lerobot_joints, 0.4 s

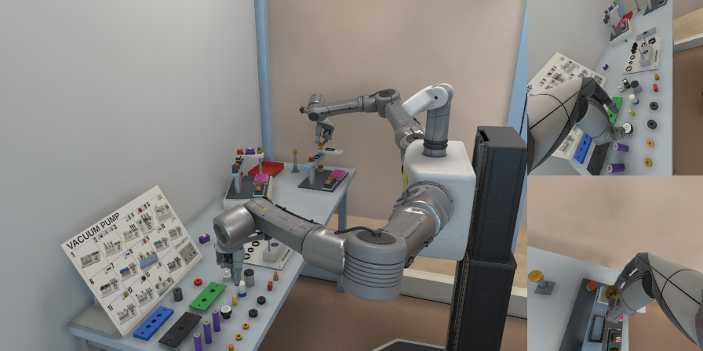R joints 84 95 -95 79 84 -89 118, 528 -755 951, 11 17 -98, -43 -88 -19, 12, tips 17 32 123, 18 70 123, 7 49 67, -12 46 60. L joints 55 97 -51 120 112 -50 -20, 545 376 932, 0 0 -100, -59 81 0, 18, tips 15 -27 134, 17 -75 135, 7 -47 80, -11 -44 71. Torso joints 599. Base. Camera 145 1240 1583, 31 -88 -36, -95 -31 -5
{"right_j1.pos": 84.3, "right_j2.pos": 94.6, "right_j3.pos": -95.1, "right_j4.pos": 79.4, "right_j5.pos": 84.4, "right_j6.pos": -89.4, "right_j7.pos": 117.6, "right_grip.pos": 11, "right_thumb_x.pos": 16.5, "right_thumb_y.pos": 31.6, "right_thumb_z.pos": 122.5, "right_index_x.pos": 17.8, "right_index_y.pos": 70.5, "right_index_z.pos": 123.5, "right_middle_x.pos": 6.8, "right_middle_y.pos": 48.8, "right_middle_z.pos": 67.4, "right_ring_x.pos": -11.6, "right_ring_y.pos": 46.3, "right_ring_z.pos": 60.0, "left_j1.pos": 54.8, "left_j2.pos": 97.0, "left_j3.pos": -51.3, "left_j4.pos": 120.3, "left_j5.pos": 112.2, "left_j6.pos": -50.2, "left_j7.pos": -20.3, "left_grip.pos": 17, "left_thumb_x.pos": 14.6, "left_thumb_y.pos": -26.8, "left_thumb_z.pos": 134.4, "left_index_x.pos": 16.7, "left_index_y.pos": -74.6, "left_index_z.pos": 135.3, "left_middle_x.pos": 6.9, "left_middle_y.pos": -47.0, "left_middle_z.pos": 79.7, "left_ring_x.pos": -10.9, "left_ring_y.pos": -43.8, "left_ring_z.pos": 71.2, "t1.pos": 598.7, "forward.pos": 0.0, "left.pos": 0.0, "turn_left.pos": 0.0}

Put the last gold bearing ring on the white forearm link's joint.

{"right_j1.pos": 83.5, "right_j2.pos": 94.4, "right_j3.pos": -96.4, "right_j4.pos": 80.0, "right_j5.pos": 84.6, "right_j6.pos": -87.4, "right_j7.pos": 118.6, "right_grip.pos": 0, "right_thumb_x.pos": 19.5, "right_thumb_y.pos": 41.5, "right_thumb_z.pos": 119.5, "right_index_x.pos": 18.8, "right_index_y.pos": 62.3, "right_index_z.pos": 120.9, "right_middle_x.pos": 6.8, "right_middle_y.pos": 47.9, "right_middle_z.pos": 68.0, "right_ring_x.pos": -11.1, "right_ring_y.pos": 45.9, "right_ring_z.pos": 60.3, "left_j1.pos": 54.9, "left_j2.pos": 97.0, "left_j3.pos": -51.2, "left_j4.pos": 120.2, "left_j5.pos": 112.2, "left_j6.pos": -50.3, "left_j7.pos": -20.2, "left_grip.pos": 18, "left_thumb_x.pos": 15.0, "left_thumb_y.pos": -26.8, "left_thumb_z.pos": 134.4, "left_index_x.pos": 16.7, "left_index_y.pos": -74.8, "left_index_z.pos": 136.0, "left_middle_x.pos": 6.9, "left_middle_y.pos": -47.1, "left_middle_z.pos": 80.0, "left_ring_x.pos": -11.0, "left_ring_y.pos": -43.7, "left_ring_z.pos": 71.3, "t1.pos": 598.0, "forward.pos": 0.2, "left.pos": 0.0, "turn_left.pos": 0.0}
